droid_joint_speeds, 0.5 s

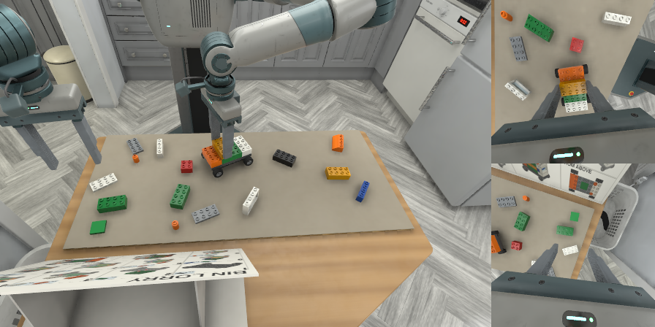R joints 104 37 -103 93 -79 84 45, 648 -221 159, 1 1 -100, 15 -99 0, 76. L joints 101 28 -108 113 -86 74 18, 533 94 80, 0 0 -100, -91 -42 0, 62. Torso joints 570. Base. Camera 1064 92 594, -67 9 -74, 8 100 5

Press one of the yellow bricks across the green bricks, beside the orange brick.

[0.01, 0.01, 0.00, 0.02, 0.00, 0.00, 0.01, 0.41, 0.05, 0.01, 0.03, 0.03, 0.04, 0.04, 0.01, 0.59, 0.000, 0.000, 0.000, 0.000]
